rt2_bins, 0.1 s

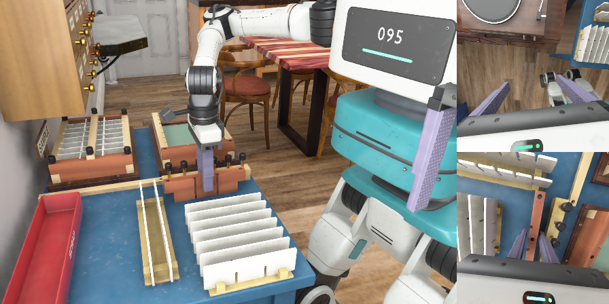R 356 -284 778, 0 0 -100, -19 -98 0, 33. L 330 290 1029, 0 0 -100, 0 -100 0, 128. Base. Camera 676 406 1263, -43 -77 -47, -87 49 0

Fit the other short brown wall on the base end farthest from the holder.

0 128 128 128 128 128 128 237 128 128 128 128 128 128 0 128 128 128
